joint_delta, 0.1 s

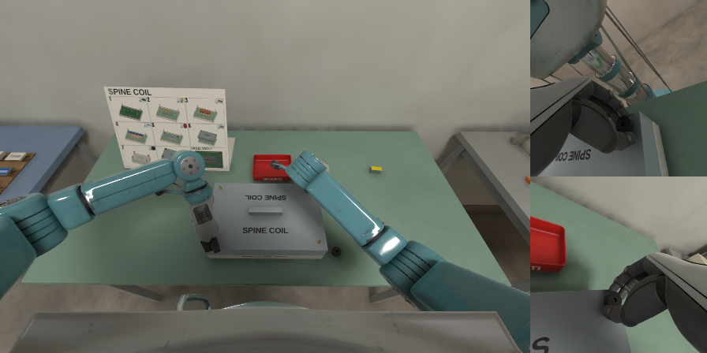R joints 28 9 -42 90 -13 -98 79, 482 -149 103, 0 0 -100, 74 -68 0, 21, tips 16 30 124, 24 66 125, 6 64 125. L joints 50 35 -74 93 92 -90 -102, 308 147 102, -1 1 -100, 91 42 0, 24, tips 15 -25 124, 24 -64 125, 6 -63 126. Torso joints 459. Base. Head 0 53. Camera 101 0 667, 60 0 -80, 0 -100 0

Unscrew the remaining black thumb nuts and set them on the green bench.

R486588483572599625341485t500511497i499495498m500495498 L444568551565489621669494t500493499i500502499m500502499
